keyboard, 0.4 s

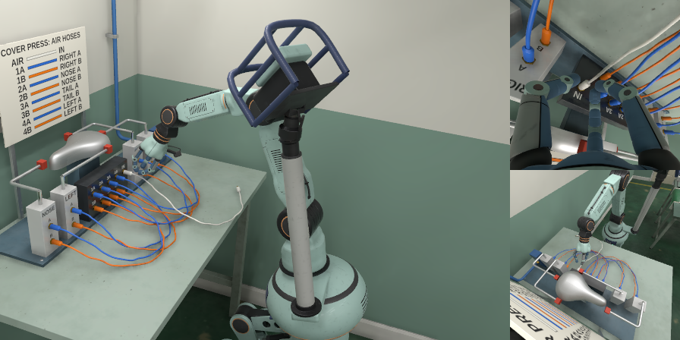R -334 787 1519, -49 87 8, -16 0 -99, 18, tips 0 -34 146, 8 4 147, -7 4 147. Base. Camera 919, 4 44 90, 100 -10 0

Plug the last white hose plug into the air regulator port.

> d80 r10 w23 e16 l2 x1
